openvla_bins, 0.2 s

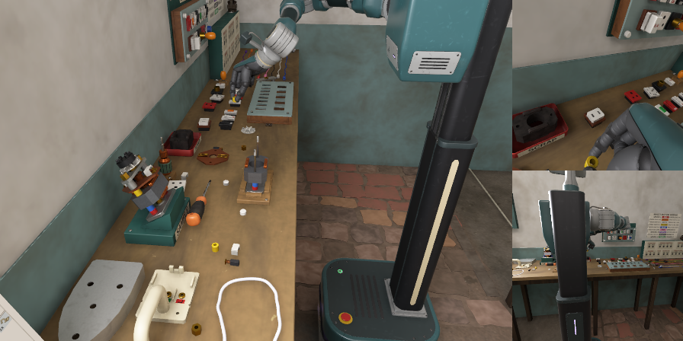R -62 -226 1175, -33 90 29, -54 -43 72, 3, tips 15 34 124, 16 58 125, 6 45 62, -10 43 56, -22 42 51. Base. Camera 1375, 0 -86 -51

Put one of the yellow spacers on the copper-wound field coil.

141 146 96 128 121 122 1 128 128 128 128 128 128 128 128 128 128 128 128 128 128 128 128 128 128
